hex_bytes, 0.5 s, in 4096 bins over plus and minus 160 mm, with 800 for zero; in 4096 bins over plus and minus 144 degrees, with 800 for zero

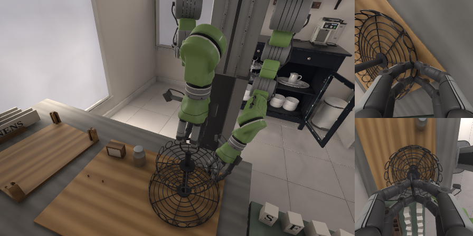R 59 353 381, 0 100 0, 41 0 91, 1, tips 18 -12 143, 18 4 140, -18 8 142, -18 -6 141. L 172 581 434, -38 91 -18, 82 42 39, 0, tips 19 7 145, 18 -6 146, -18 -7 146, -18 8 146. Base. Camera 614, 3 59 81, 100 -6 0

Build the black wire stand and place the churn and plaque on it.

806802804806802B70FFF8008337F98007C37F28007EA807800818805800800800800800800FFF800800800800800800800800800800800800800800800
